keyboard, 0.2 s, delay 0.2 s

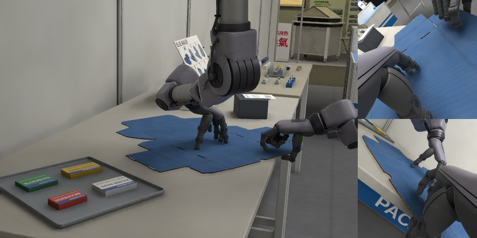R 286 426 1325, -43 90 9, -88 -44 18, 28, tips 15 17 108, 24 76 110, 5 44 74, -11 40 66, -27 37 59. L 109 407 1370, 2 100 2, -73 2 -69, 96, tips 16 11 123, 26 -102 126, 5 -100 124, -16 -102 122, -39 -99 104. Base. Camera 1242, 1 24 97, 100 -3 0

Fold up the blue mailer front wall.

R> a2 r14 w3 L> f1 x1 middle 0 -1 1
